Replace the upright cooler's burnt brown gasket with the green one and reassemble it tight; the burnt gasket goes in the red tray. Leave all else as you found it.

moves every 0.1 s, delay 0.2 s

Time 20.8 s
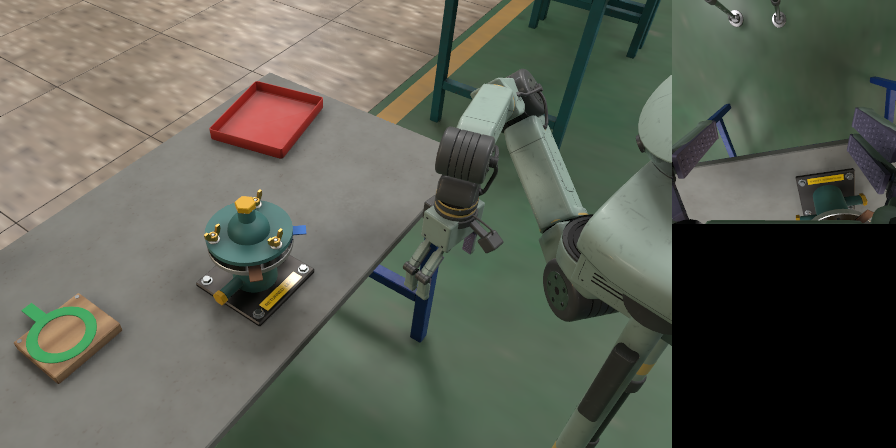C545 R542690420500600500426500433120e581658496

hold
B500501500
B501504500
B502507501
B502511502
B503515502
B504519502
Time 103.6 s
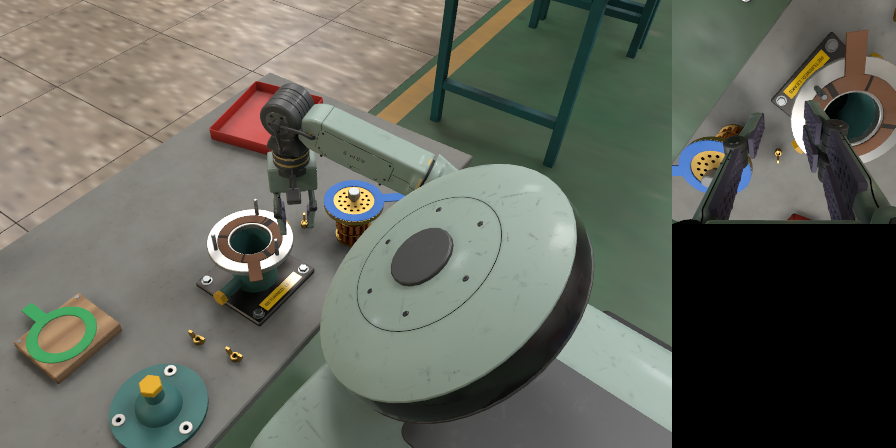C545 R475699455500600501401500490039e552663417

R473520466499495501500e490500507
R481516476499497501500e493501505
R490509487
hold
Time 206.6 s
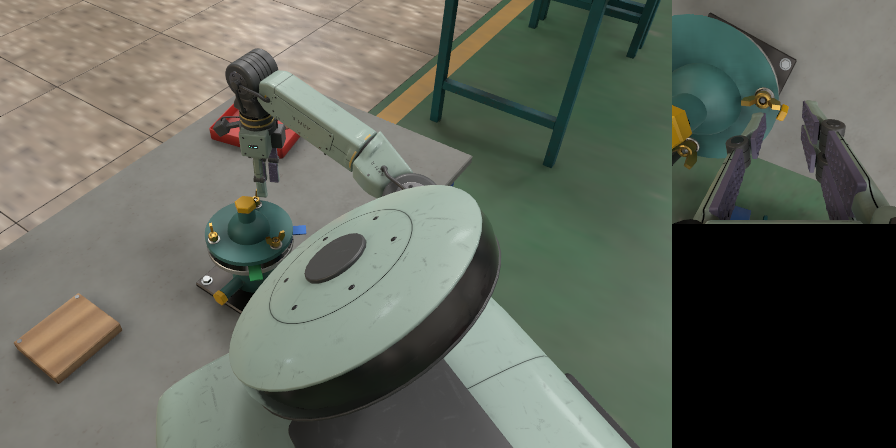C545 R462699485500600501518499598036e527663427

R483500494
R480500503
R482500513
R488500520
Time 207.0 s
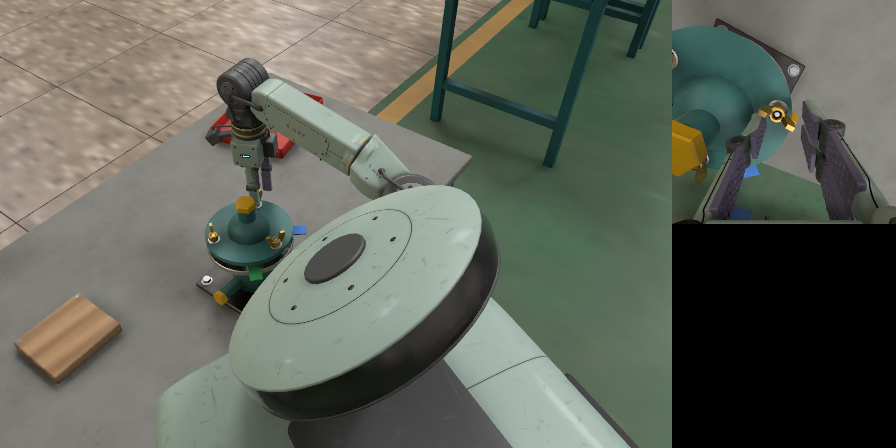C545 R456700483500600500518500598036e524663429

R500500520
R510500516
R509493505
R504487494
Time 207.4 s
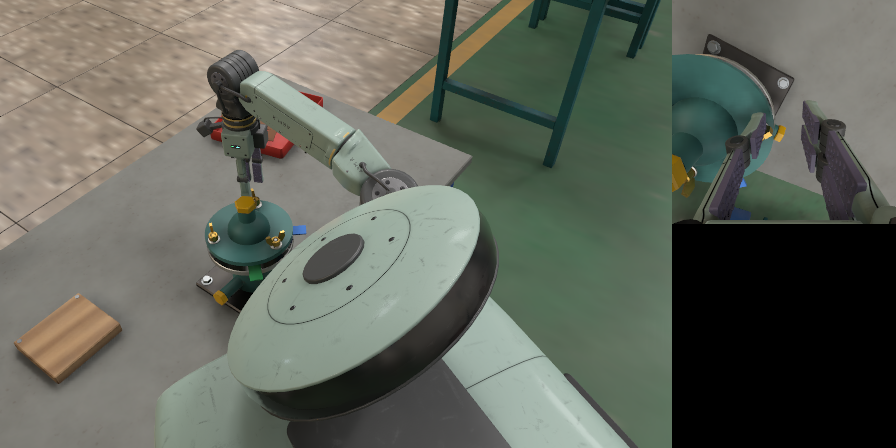C545 R454700490500600500518500598036e518664431

R511489488
R521497488
R518507491
R507513493
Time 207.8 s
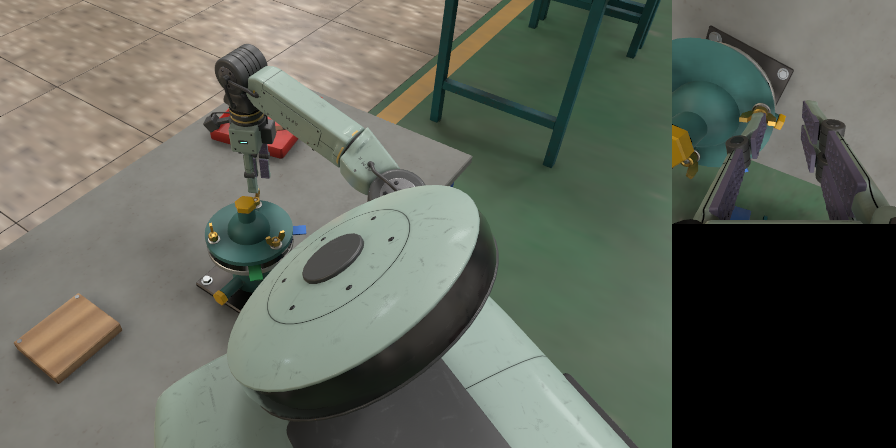C545 R460696486500600501518499598036e524662428

R496511491
R489504489
R484500494
R481500503
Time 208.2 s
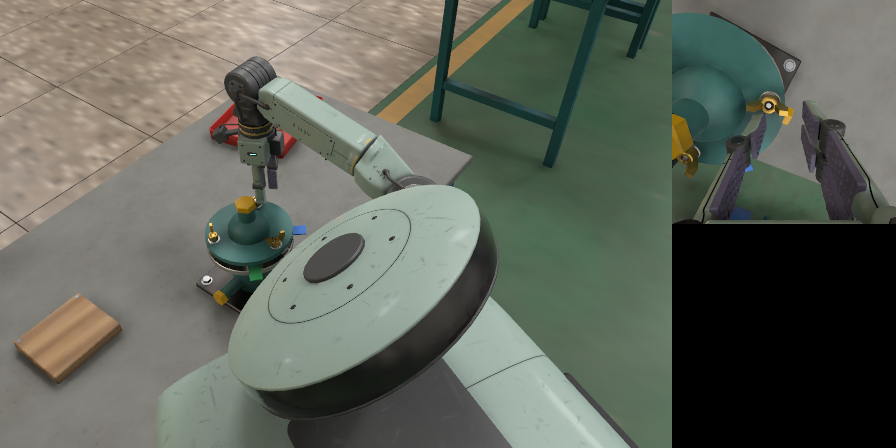C545 R460700482500600500518500598036e527663427

R481500513
R487500519
R500500519
R511499516
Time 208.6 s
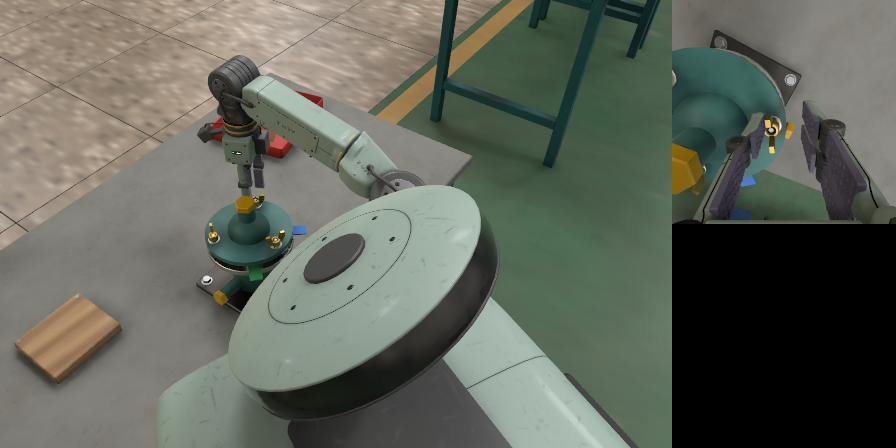C545 R453700486500600500517500598037e519663431

R509493506
R504487495
R511489489
R521497488
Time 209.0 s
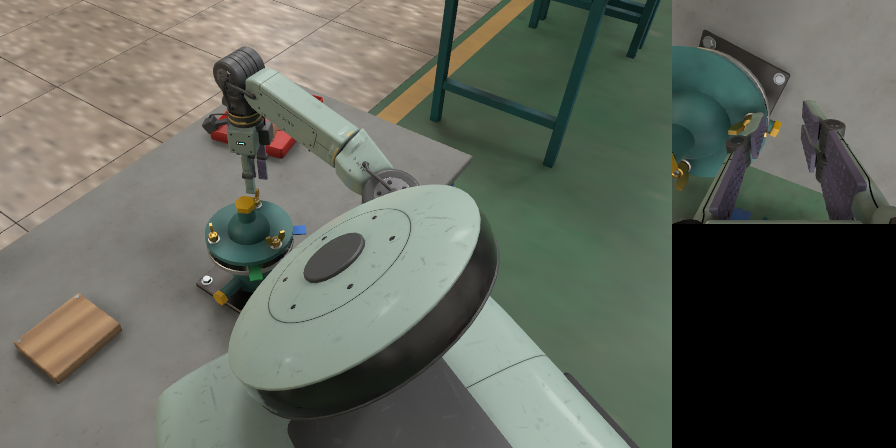C545 R455697489500600500518500598036e519662431

R518507491
R508513493
R496511491
R489505489
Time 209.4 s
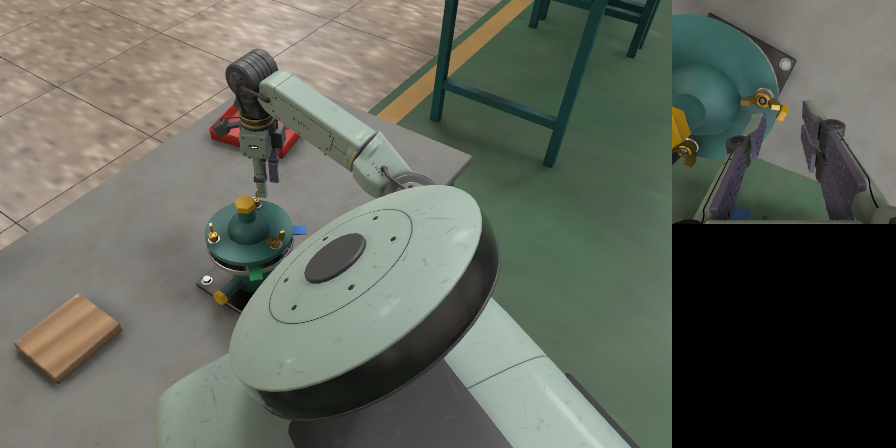C545 R462699485500600501518499598036e527663427

R485500497
R486499506500500500484
R491500501
R499500491500500501464
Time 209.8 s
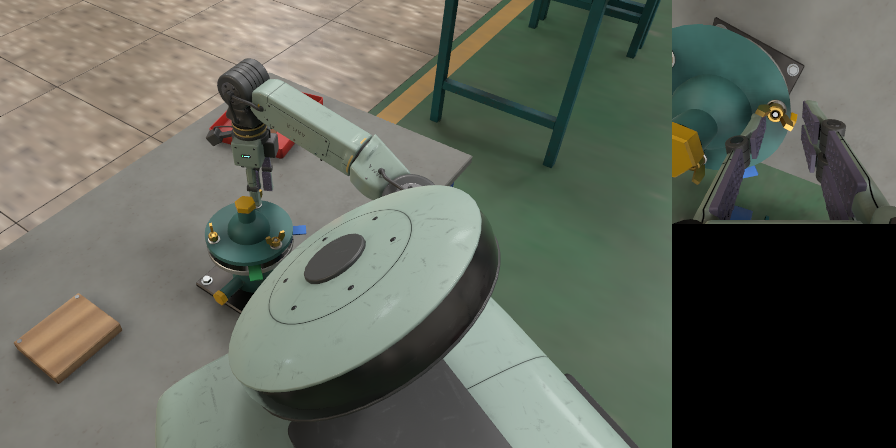C545 R457700483501600500518500598036e524663429

R502499491
hold
R500501500
hold
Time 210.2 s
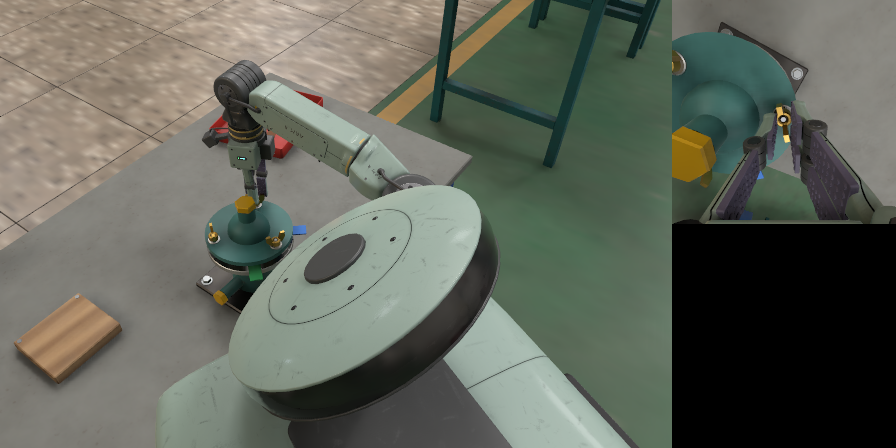C545 R457700480500600500517500598006e526663428

hold
hold
hold
R500500500500504500500
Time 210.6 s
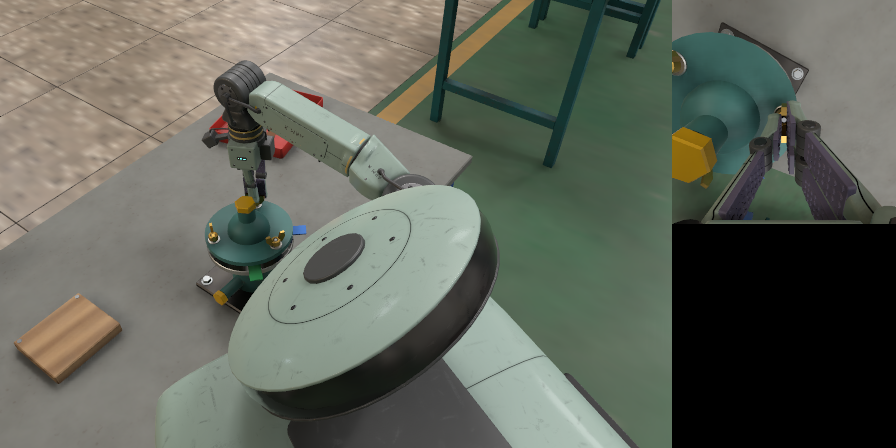C545 R456700480500600500518500598004e526663428

R500500501500522500500
R500500501500542500500
R500500501500552500500
R500500501500553500500e499495498
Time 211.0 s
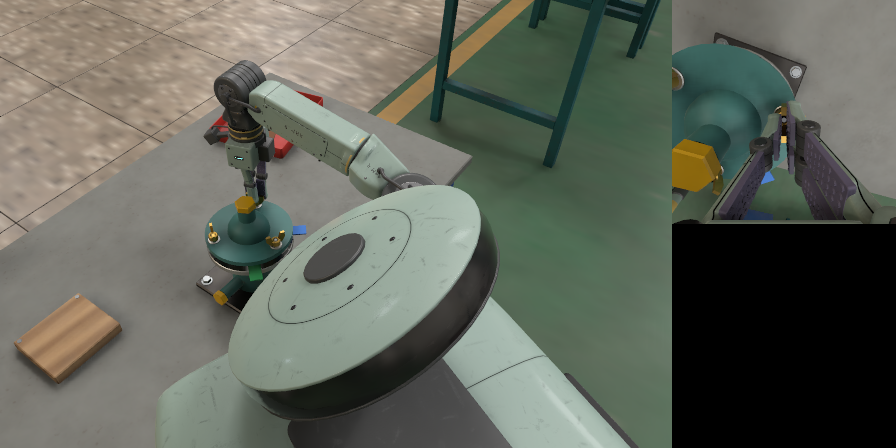C545 R456700480500600500548500588004e526661427

R500500501500554499500
R500500501500553499500e499501501
R500500501501554499500
R500500501500554500500e500501501
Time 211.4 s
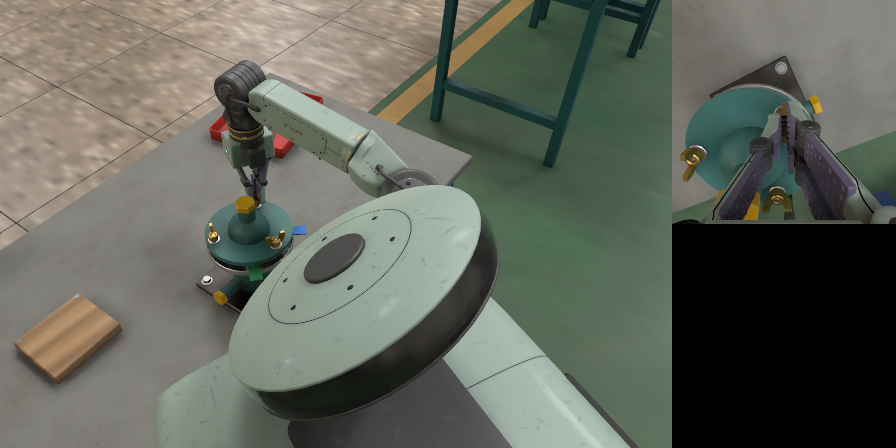C545 R456700480500600500596500527004e525659426

R501500501500554500500e501503501
R501500501500553500500e500499499
R501500501500554499500e500501500
R501500501500549499500
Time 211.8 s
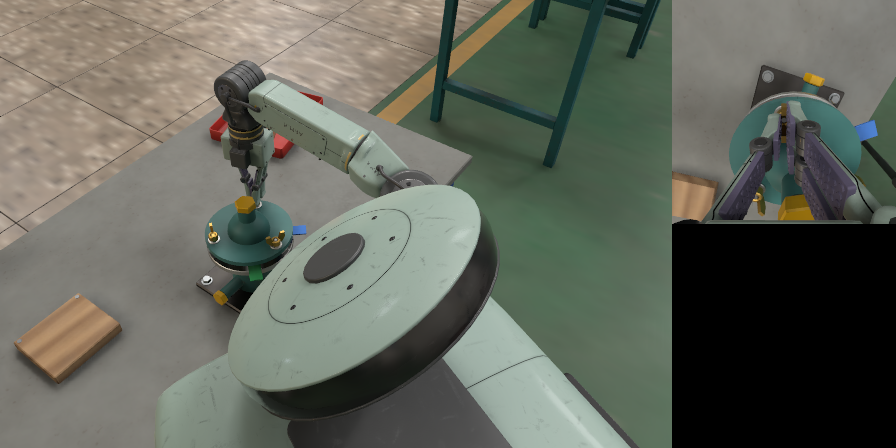C545 R456700480499600500580500440004e526659426

R501500501500531500500
R501500501501512500500
hold
hold
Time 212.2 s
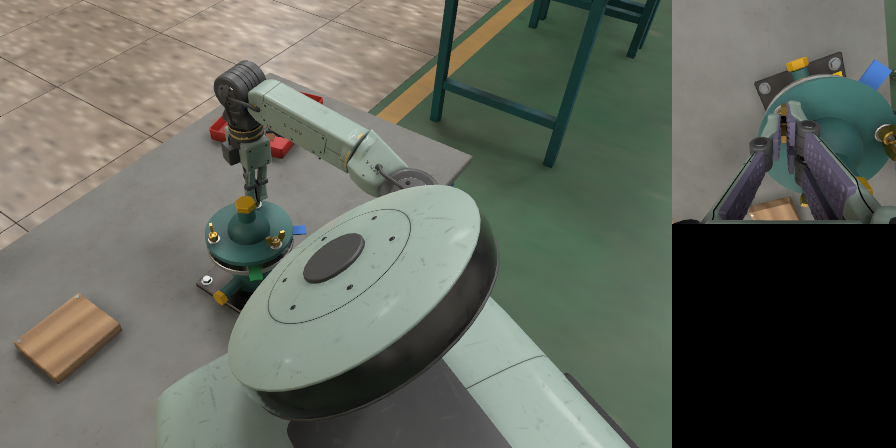C545 R456700480499600500555500416004e525658425

R501500501500511499500
R501500501500518499500e499503502
R501500501500514499500
hold
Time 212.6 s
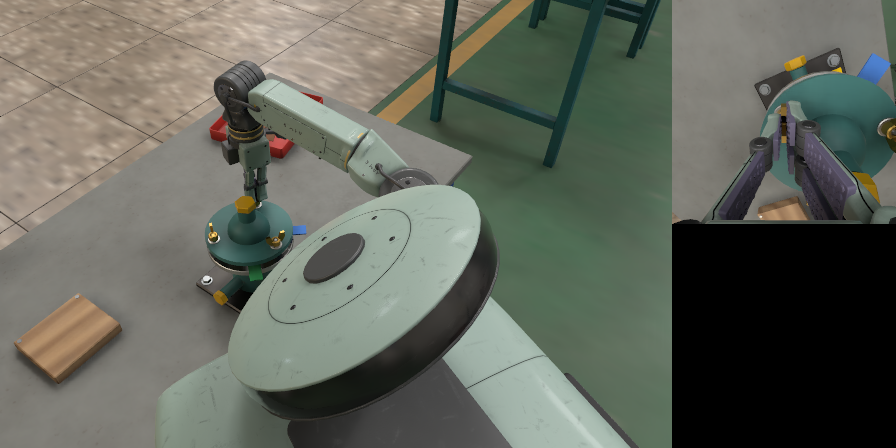C545 R456700480500600500544500410004e525658426

hold
R501500501501502500514
hold
hold
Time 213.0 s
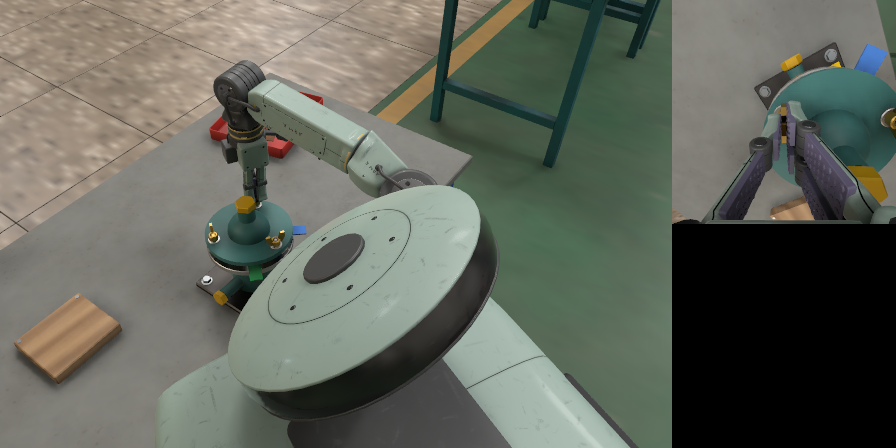C545 R456700480500600500541500409004e525659426

hold
hold
R500500500
hold
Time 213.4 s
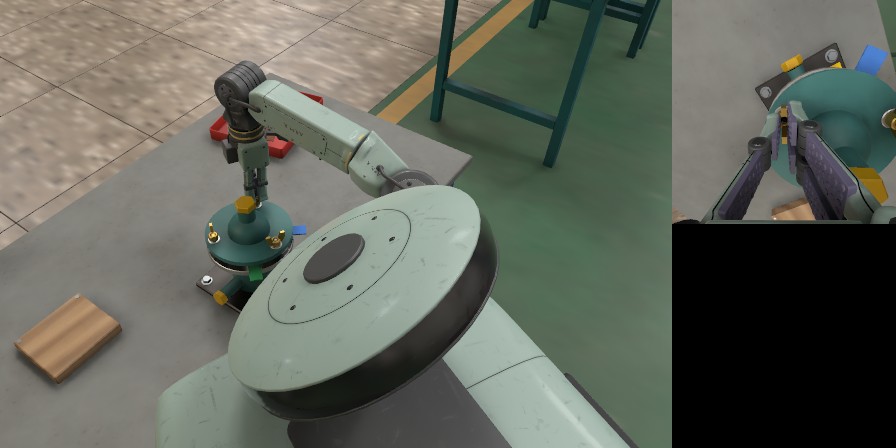C545 R457700481500600500540500408013e526659426

hold
R500498500
R500487500
R500473500
